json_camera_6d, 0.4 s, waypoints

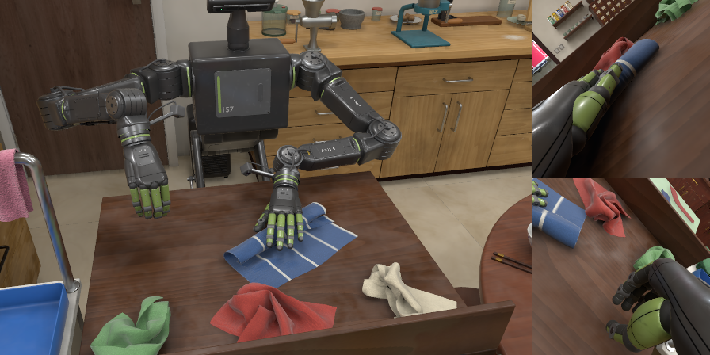R -228 62 1016, -2 84 54, 46 49 -75, 20, tips 15 29 124, 21 64 125, 4 64 125, -13 65 122, -27 67 109. L 21 158 1120, -7 100 6, 4 -6 100, 29, tips 56 -104 74, 26 -142 99, 4 -154 102, -18 -145 98, -40 -123 85. Base. Camera 1496, 1 -84 -54
{"right": {"position": [-0.228, 0.062, 1.016], "rotation": [0.890, -0.234, 0.391, 0.455, 0.486, -0.746], "gripper": 0.020, "thumb": [0.015, 0.029, 0.124], "index": [0.021, 0.064, 0.125], "middle": [0.004, 0.064, 0.125], "ring": [-0.013, 0.065, 0.122], "little": [-0.027, 0.067, 0.109]}, "left": {"position": [0.021, 0.158, 1.120], "rotation": [-0.997, -0.069, 0.039, 0.044, -0.062, 0.997], "gripper": 0.029, "thumb": [0.056, -0.104, 0.074], "index": [0.026, -0.142, 0.099], "middle": [0.004, -0.154, 0.102], "ring": [-0.018, -0.145, 0.098], "little": [-0.040, -0.123, 0.085]}, "base": [0.000, 0.000, 0.000]}

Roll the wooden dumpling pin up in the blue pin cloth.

{"right": {"position": [-0.228, 0.062, 1.016], "rotation": [0.890, -0.234, 0.391, 0.455, 0.486, -0.746], "gripper": 0.020, "thumb": [0.015, 0.029, 0.124], "index": [0.021, 0.064, 0.125], "middle": [0.004, 0.065, 0.125], "ring": [-0.013, 0.065, 0.122], "little": [-0.028, 0.066, 0.109]}, "left": {"position": [0.025, 0.163, 1.116], "rotation": [-0.997, -0.066, 0.037, 0.042, -0.070, 0.997], "gripper": 0.029, "thumb": [0.055, -0.104, 0.074], "index": [0.026, -0.142, 0.099], "middle": [0.004, -0.153, 0.102], "ring": [-0.018, -0.144, 0.098], "little": [-0.039, -0.122, 0.086]}, "base": [0.000, 0.000, 0.000]}
